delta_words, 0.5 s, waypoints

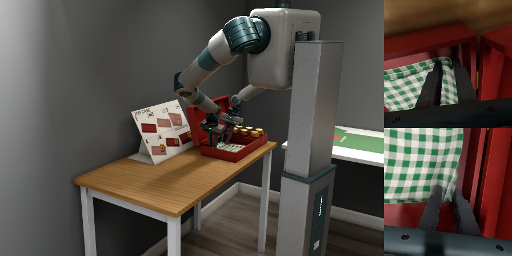R 203 667 2123, -27 95 -18, -83 -14 54, 21. L 125 668 2000, 4 95 32, -83 -14 54, 21. Base. Camera 700, 0 26 96, 100 -1 0

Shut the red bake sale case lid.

R right 16 up 42 away 4 cw 1 L right 3 up 39 near 17 B500500500
